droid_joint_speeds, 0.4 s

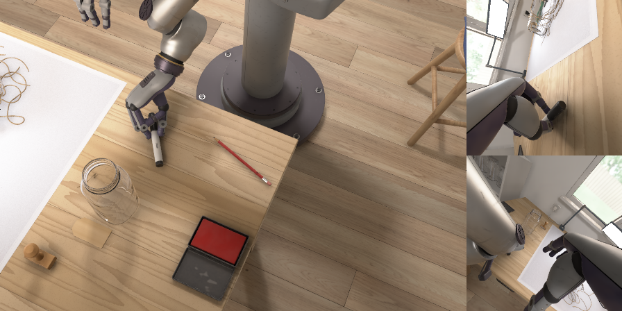R joints -32 30 106 -53 26 49, 546 0 241, 0 0 -100, 93 38 0, 106, tips 16 -12 136, 28 115 137, 6 116 138, -18 116 134. L joints -12 54 93 60 -35 -102, 642 177 22, 29 48 -83, -91 40 -8, 0, tips 16 -36 137, 23 -63 139, 5 -34 92, -11 -28 80. Camera 920 664 987, -33 -29 -90, -68 73 1

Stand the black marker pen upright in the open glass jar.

[0.00, 0.00, 0.00, 0.00, 0.00, 0.00, 0.00, 0.000, 0.000, 0.000, 0.000, 0.000, 0.000, 0.000, 0.000, 0.000, 0.000, 0.000, 0.000, -0.06, -0.30, 0.10, 0.33, 0.05, -0.24, 1.00, -0.001, 0.012, 0.005, 0.000, -0.012, 0.006, 0.000, 0.002, -0.008, 0.000, -0.002, -0.007]
